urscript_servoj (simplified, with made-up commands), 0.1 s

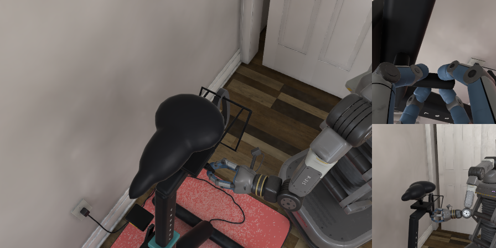R joints -10 92 66 -115 71 6, 568 -106 815, 63 -76 -15, 26 39 -88, 21, tips 0 -17 122, 15 0 122, 0 17 123, -14 0 123. Torso joints 259. Camera 732 273 1750, -15 -51 -85, -89 44 -10
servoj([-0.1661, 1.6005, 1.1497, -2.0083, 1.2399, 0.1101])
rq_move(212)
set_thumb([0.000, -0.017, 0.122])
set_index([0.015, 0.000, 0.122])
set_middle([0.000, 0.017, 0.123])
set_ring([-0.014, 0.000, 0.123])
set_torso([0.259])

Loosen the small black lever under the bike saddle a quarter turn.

servoj([-0.1663, 1.5662, 1.1988, -1.9782, 1.2330, -0.0457])
rq_move(242)
set_thumb([0.000, 0.005, 0.108])
set_index([-0.015, 0.000, 0.100])
set_middle([0.000, -0.018, 0.097])
set_ring([0.020, 0.000, 0.096])
